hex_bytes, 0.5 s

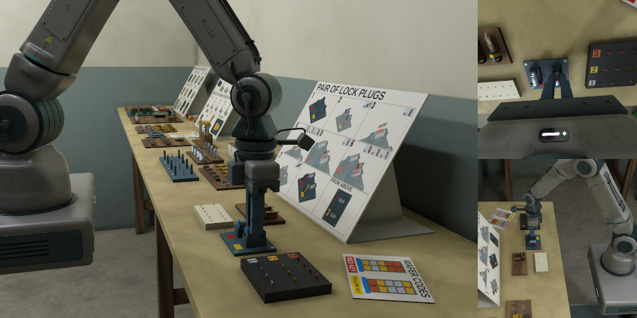R 28 287 774, -1 100 1, 28 1 -96, 11. Camera 331, 0 22 98, 100 0 0

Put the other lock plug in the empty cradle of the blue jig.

80A7FF835800800800FFC
